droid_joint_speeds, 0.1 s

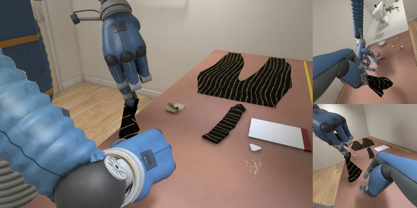R joints 98 4 11 54 -135 70 108, 672 -40 127, -62 34 -71, 47 88 0, 15, tips 26 46 198, 29 104 200, 11 70 119, -18 65 106. L joints 139 11 25 122 11 17 -61, 619 70 245, 20 8 -98, -64 76 -7, 0, tips 21 -59 199, 32 -79 199, 11 -72 101, -18 -69 90. Torso joints 299. Camera 952 -403 521, -42 78 -46, 88 47 0

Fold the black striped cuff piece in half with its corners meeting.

[0.00, 0.00, 0.00, 0.00, 0.00, 0.00, 0.00, 0.90, 0.000, 0.000, 0.000, 0.000, 0.000, 0.000, 0.000, 0.000, 0.000, 0.000, 0.000, 0.000, 0.00, 0.00, 0.00, 0.00, 0.00, 0.00, 0.00, 1.00, 0.000, 0.000, 0.000, 0.000, 0.000, 0.000, 0.000, 0.000, 0.000, 0.000, 0.000, 0.000, 0.000]
